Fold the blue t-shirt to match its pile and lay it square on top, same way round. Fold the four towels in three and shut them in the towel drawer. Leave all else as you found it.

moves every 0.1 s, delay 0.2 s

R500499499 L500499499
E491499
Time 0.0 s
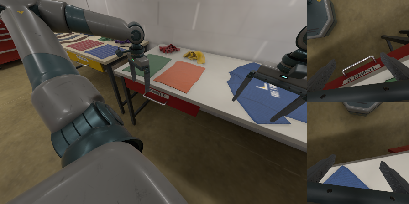C546 R602585323500600500438500578128e627518241 L481597378500600500438500578128e402511351 E552545

E470497
E438493
E405490
E376487
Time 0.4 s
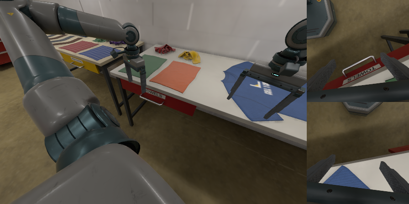C545 R596585329500600500433500574128e626518249 L472597376500600500433500574128e395512344 E548545

R500499498 E358485
E351484
E358485
E375486
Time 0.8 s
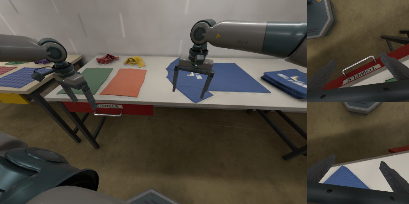C542 R533586361500600500405500531128e599519307 L402598341500600500405500531128e352513275 E519542

E404489
E439493
hold
hold
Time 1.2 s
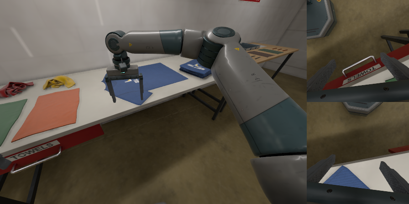C539 R463587359500600500402500480128e547521344 L360600276500600500402500480128e348514193 E489538

hold
hold
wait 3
R501498499 L501497499
R501494499e498496500 L501494499e499496501
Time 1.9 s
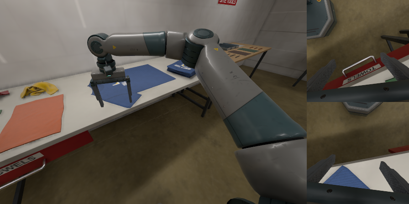C538 R454587356500600500404500473128e539521347 L357600266500600500404500473128e351514183 E485538

R501489499e498491500 L501489499e499491501
R501483499e498485500 L501483499e499485502
R501479499e498481500 L501479499e499481502
R501475499e498478500 L501474499e499478502
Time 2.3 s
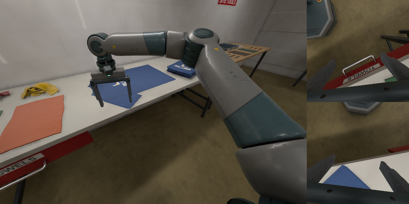C538 R454587356500600500404500473128e539521347 L357600266500600500404500473128e351515183 E485538

R502470500e498475500 L501470499e499475501
R502467499e498472499 L501467499e500473501
R502469499e498473499 L501469499e500474501
R501473499e498476500 L502473499e499476502
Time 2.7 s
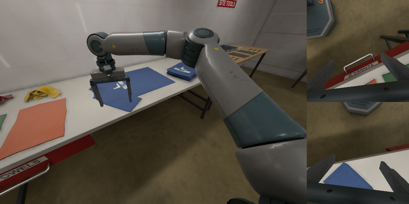C538 R454586356500600500404500473128e539522347 L357599266500600500404500473128e351515182 E485538

R501474500e498476500 L502473499e498476502
R501473500e498475500 L501472499e498475502
R501472499e498474500 L501471499e499474502
R502473499e498475500 L501473499e499475502
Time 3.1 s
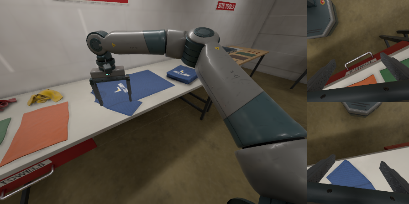C538 R454586356500600500404500473128e539521346 L357598266500600500404500473128e351514182 E485538

R502474499e498476500 L501474499e498476502
R502473499e498475500 L501473499e498476502
R501473499e498475500 L501473499e498475502
R501472499e498474500 L501471499e499474502
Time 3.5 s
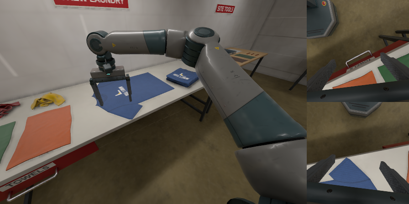C538 R454586356500600500404500473128e539521346 L357598266500600500404500473128e351514182 E485538

R501472499e498475500 L502472499e499475502
R501473499e498475500 L502473499e499476502
R501474499e498476500 L502474499e498476502
R501473499e498475500 L501473500e498475502
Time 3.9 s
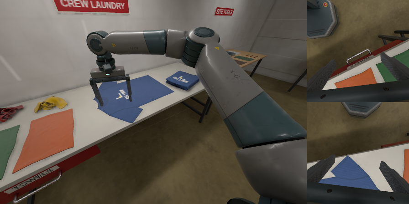C538 R454586355500600500404500473128e539521346 L357598266500600500404500473128e352514182 E485538

R502472499e498474500 L501471500e499474502
R502472499e498475500 L501472499e499475502
R502474500e498476500 L501474499e499476502
R501474500e498477500 L501474499e498477502
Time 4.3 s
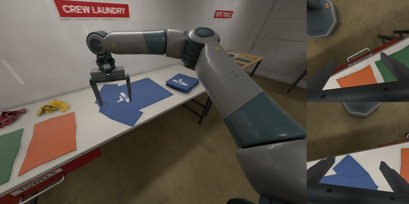C538 R454586355500600500404500473128e539521346 L357598266500600500404500473128e352514182 E485538

R501474500e498476500 L501474499e498476502
R501473499e498475500 L501473499e498476502
R502473499e498475500 L502473499e499475502
R502474499e498476500 L502474499e499476502
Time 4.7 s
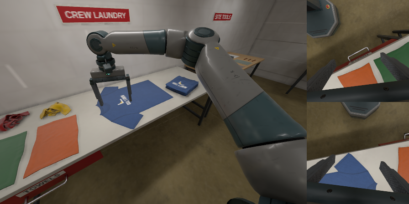C538 R454586356500600500404500473128e539521346 L357598266500600500404500473128e352514182 E485538

R502474499e498477500 L502474499e499477502
R502475499e498477500 L501475499e498478502
R501475499e498477500 L501474499e498477502
R501475499e498476501 L501475499e498477502
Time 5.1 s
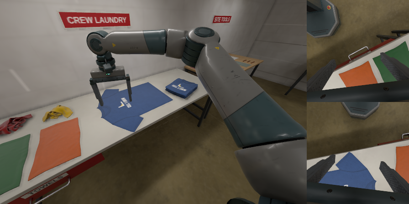C538 R455586356500600500404500473128e539521346 L357598266500600500404500473128e352514182 E485538

R501477499e498477501 L502476499e498476503
R502480499e498480501 L502480499e497479503
R502485499e498485501 L502485499e498485503
L501490499e498492502
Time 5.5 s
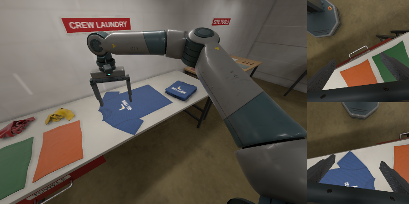C538 R454587356500600500404500473128e539520347 L357599266500600500404500473128e351514182 E485538

hold
L501497499
hold
hold
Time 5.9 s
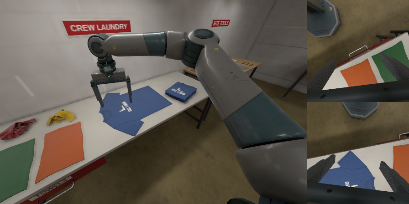C538 R455588356500600500404500473128e539521347 L357600266500600500404500473128e351514182 E485538

E505509
E520532
E538562
E552583
E553584
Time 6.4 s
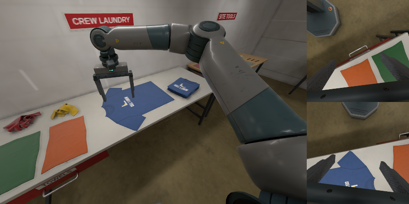C542 R460586358500600500403500477128e544519346 L359598272500600500403500477128e350512189 E487542

E539562
hold
hold
hold
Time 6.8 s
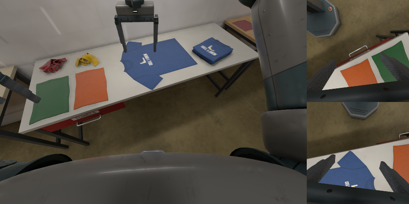C561 R486580368500600500400500496128e567513339 L370592304500600500400500496128e345506224 E499560

hold
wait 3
B502499501
B506496503
B513491505
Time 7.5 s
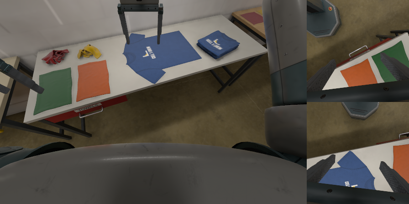C562 R488579369500600500400500498128e568512339 L371591306500600500400500498128e345505227 E500562

B519487507
B525483510
R503500501 B530479512
B536475514
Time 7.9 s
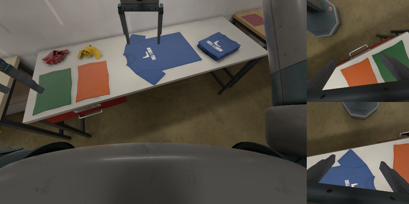C562 R489579370500600500400500498128e569512340 L372591307500600500400500498128e346506229 E500562

B540473516
B545470519
B549467520
B552465521
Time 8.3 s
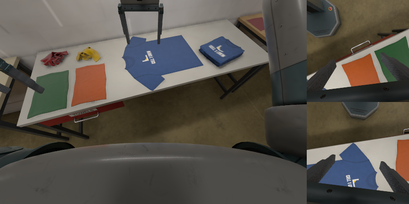C562 R489579369500600500400500498128e569512339 L371591307500600500400500498128e345506228 E500562

B555464522
B558462523
B559460524
B560460524
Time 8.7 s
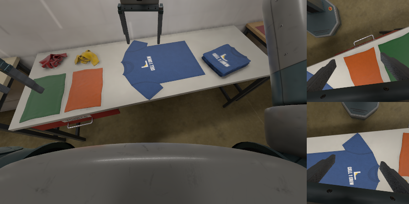C562 R489579369500600500400500498128e568512339 L371591307500600500400500498128e345506228 E500562

B561460525
B561460525
B559460524
B558461523
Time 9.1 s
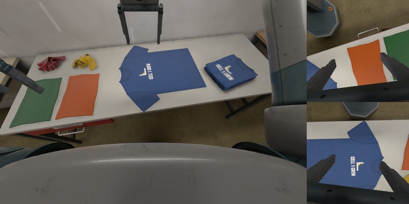C562 R488579369500600500400500498128e568512339 L371591307500600500400500498128e345505228 E500562

B556463522
B553465521
B549467520
B546469519
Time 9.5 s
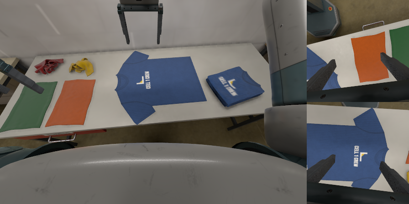C562 R488579369500600500400500498128e568512339 L371591306500600500400500498128e344505227 E500562

B542472517
B537475515
B531479513
B526482511
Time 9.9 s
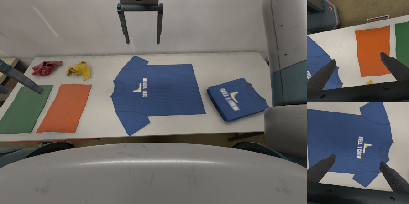C562 R488579369500600500400500498128e568512338 L371591306500600500400500498128e345505227 E500562

B520486508
B514490506
B508495503
hold
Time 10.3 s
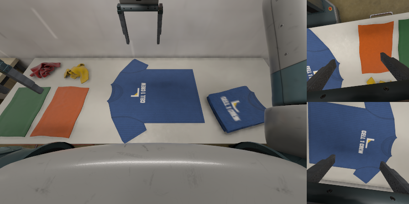C562 R488579368500600500400500498128e568512338 L371591306500600500400500498128e345505226 E500562

hold
hold
hold
hold
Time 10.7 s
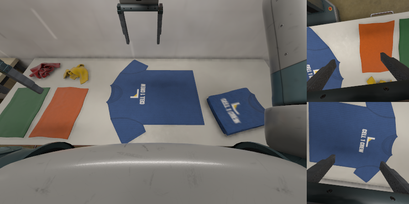C562 R488579368500600500400500498128e568512339 L371591306500600500400500498128e345505227 E500562

hold
R501496499e497498501 L501495499e499498502
R500488498e497491501 L501489498e499491502
R500479497e497482500 L500479498e499482502
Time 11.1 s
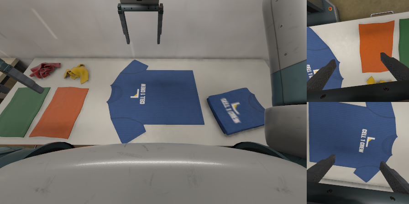C562 R489579369500600500400500498128e568512339 L371591307500600500400500498128e345505227 E500562

R501471498e497475500 L501471498e500476502
R502467498e497472499 L501466498e500473501
R502469499e497473500 L502468499e500474502
R502471499e497475500 L501471499e499475502
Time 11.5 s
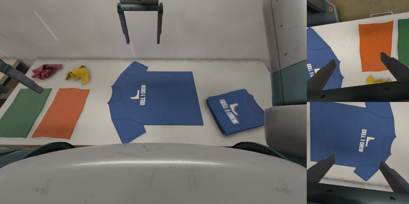C562 R488578369500600500400500498128e568512339 L371591306500600500400500498128e345505227 E500562

R501474499e497476501 L501474499e499477503
R501474499e498476501 L501475498e499477503
R501476498e498477501 L501476498e498477503
R502480498e498479502 L501480498e498479504
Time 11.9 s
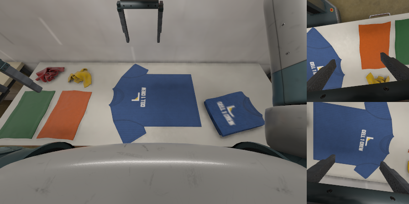C562 R488577369500600500400500498128e568511338 L371589307500600500400500498128e345505227 E500562

L502487498
R502494499
R501498499
hold
